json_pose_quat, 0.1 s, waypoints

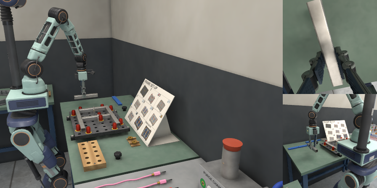R 347 228 900, 0 1 -100, 2 -100 -1, 24. Base. Camera 144 -1626 1454, 32 90 -29, 94 -34 -1
{"arm": {"position": [0.347, 0.228, 0.900], "rotation": [0.005, -1.000, -0.008, -0.002], "gripper": 0.024}, "base": [0.000, 0.000, 0.000]}

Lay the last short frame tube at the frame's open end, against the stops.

{"arm": {"position": [0.349, 0.174, 0.910], "rotation": [-0.002, -1.000, -0.007, 0.000], "gripper": 0.000}, "base": [0.001, 0.001, 0.000]}
